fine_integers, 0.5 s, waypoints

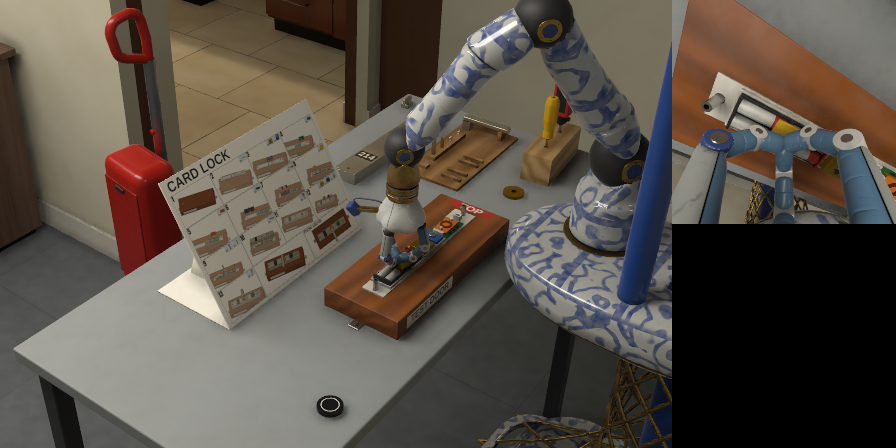R 352 272 68, 0 0 -100, 3 -100 0, 0, tips 0 -7 132, 6 3 132, -5 3 132. Base. Camera -456 1498 1151, 51 -65 -56, -79 -62 0
35207,27217,6793,-31399,-444,19,0,0,-738,13163,626,318,13186,-528,315,13214,0,0,0

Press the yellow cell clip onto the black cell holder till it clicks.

35319,27189,9191,-31420,-454,46,1344,0,-1452,13278,1257,696,13221,-1256,695,13257,15,19,1
